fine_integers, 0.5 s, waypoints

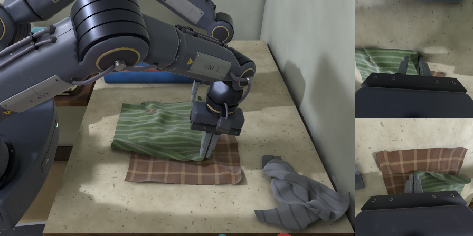R 539 -74 42, -20 2 -98, -98 8 20, 2. L 567 175 24, -20 3 -98, 97 -10 -20, 30. Base. Camera 398 -712 611, 9 80 -59, 99 -11 0
53895,-7352,4172,20287,-22136,-2294,195,56651,17461,2413,-22149,-19946,1918,2962,0,0,0

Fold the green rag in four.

53891,-7351,4172,20278,-22135,-2303,295,57719,17294,2598,-22060,-20041,1939,2962,0,1,0
